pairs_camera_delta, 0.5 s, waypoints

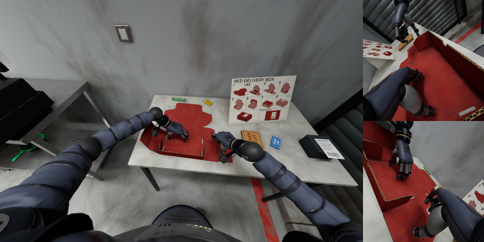R 189 130 654, -7 50 86, -38 -81 44, 43, tips 15 2 125, 16 77 110, 6 44 74, -10 40 66, -21 39 60. L -29 112 744, 0 65 76, -99 -8 7, 81, tips 16 -1 125, 22 -95 126, 4 -99 124, -12 -98 121, -27 -96 106. Base. Camera 648, 0 -66 -75

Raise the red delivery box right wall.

R: position x=+58 y=-5 z=+33 rotation rx=+0.4 ry=-13.2 rz=-23.9 grip=-17 thumb thumb_x=+1 thumb_y=+17 thumb_z=-18 index index_x=+0 index_y=-1 index_z=-2 middle middle_x=+0 middle_y=+0 middle_z=+0 ring ring_x=-1 ring_y=+0 ring_z=+0 little little_x=+0 little_y=-1 little_z=-1 | L: position x=-6 y=+14 z=+14 rotation rx=-0.6 ry=-0.7 rz=+0.7 grip=+2 thumb thumb_x=+0 thumb_y=+3 thumb_z=+0 index index_x=+0 index_y=-2 index_z=+0 middle middle_x=+0 middle_y=+3 middle_z=+1 ring ring_x=+0 ring_y=+0 ring_z=+0 little little_x=+0 little_y=-2 little_z=-1 | base forward=+0 left=+0 turn_left=+0.0
